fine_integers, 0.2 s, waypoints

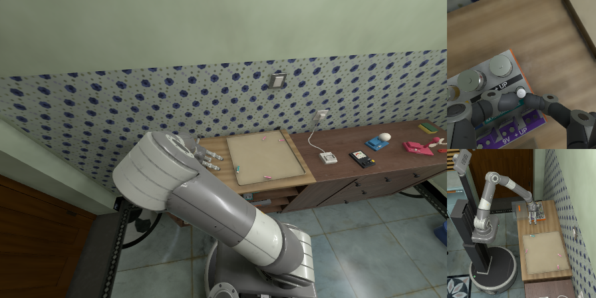R 518 329 916, 38 -12 -92, -26 -96 1, 7, tips 0 -17 158, 30 117 163, 0 13 161, -30 118 163. Base. Camera 16 162 1651, 62 4 -78, 7 -100 0
51805,32925,91606,29850,-3949,6153,652,0,-1666,15780,3034,11719,16281,0,1315,16080,-3034,11774,16291,0,0,0

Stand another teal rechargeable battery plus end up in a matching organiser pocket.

51798,32884,91046,30355,-4004,4230,311,0,-1554,15700,3034,11703,16302,0,1117,15979,-3034,11751,16311,10,1,1
